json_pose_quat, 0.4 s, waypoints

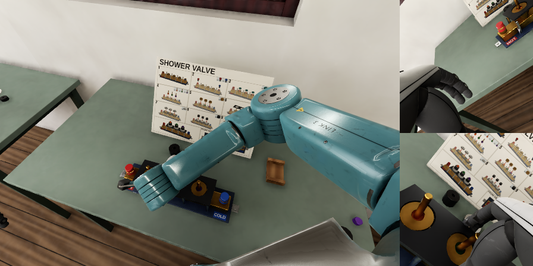R 389 -34 79, 5 6 -100, 81 -59 1, 79, tips 15 0 125, 24 94 128, 7 92 125. L 341 390 154, 0 0 -100, -90 44 0, 56, tips 15 -11 124, 24 -82 126, 6 -83 125. Base. Head -19 50. Camera 111 -25 622, 61 -20 -77, -32 -95 0
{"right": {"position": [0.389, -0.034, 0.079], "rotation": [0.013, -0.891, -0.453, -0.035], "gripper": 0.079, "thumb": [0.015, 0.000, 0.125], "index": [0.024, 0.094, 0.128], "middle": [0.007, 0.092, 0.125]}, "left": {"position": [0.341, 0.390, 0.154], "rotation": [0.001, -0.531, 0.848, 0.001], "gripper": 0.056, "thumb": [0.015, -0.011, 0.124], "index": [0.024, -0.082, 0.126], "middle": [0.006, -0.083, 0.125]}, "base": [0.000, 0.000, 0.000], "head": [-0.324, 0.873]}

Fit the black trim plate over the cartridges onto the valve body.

{"right": {"position": [0.389, -0.033, 0.078], "rotation": [0.010, -0.893, -0.450, -0.032], "gripper": 0.064, "thumb": [0.017, 0.034, 0.124], "index": [0.023, 0.087, 0.129], "middle": [0.006, 0.074, 0.123]}, "left": {"position": [0.341, 0.389, 0.155], "gripper": 0.057, "thumb": [0.017, -0.011, 0.124], "index": [0.024, -0.083, 0.126]}, "base": [0.000, 0.001, 0.000]}
